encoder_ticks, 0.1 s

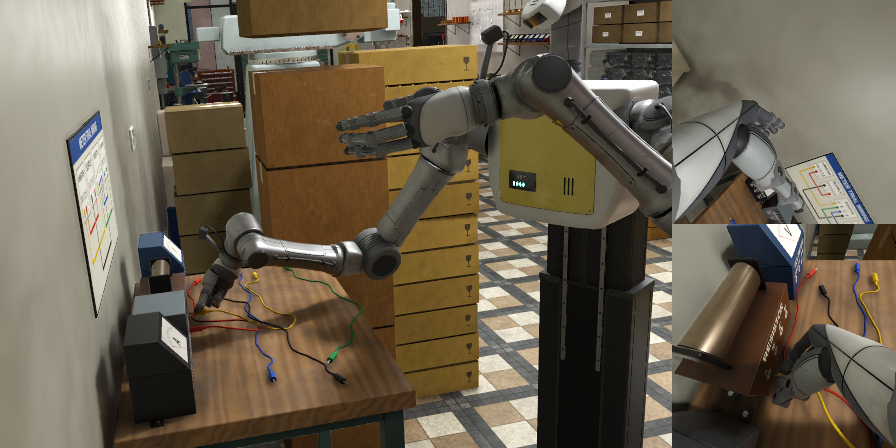R joints 15 27 16 88 -2 -87 124, 591 -642 37, 66 1 -75, -47 -78 -41, 0, tips 18 39 123, 19 61 124, 7 48 69, -11 46 62. L joints 59 44 -17 108 -119 59 -66, 646 20 540, 19 -98 -8, -95 -20 24, 104, tips 9 10 133, 25 -112 135, 7 -113 135, -11 -113 131. Torso joints 796. Base. Camera 1360 723 656, -65 -72 -27, -73 68 -6
2215,2353,2230,3045,2031,1056,3455,0,18,39,123,19,61,124,7,48,69,-11,46,62,2718,2551,1850,3280,689,2716,1302,104,9,10,133,25,-112,135,7,-113,135,-11,-113,131,796,0,0,2048

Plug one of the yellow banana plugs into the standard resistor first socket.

2221,2359,2225,3032,2035,1062,3458,0,20,45,121,20,55,121,7,48,69,-11,46,62,2719,2551,1850,3279,689,2715,1302,104,9,10,133,25,-112,135,7,-113,135,-11,-113,131,796,0,0,2048
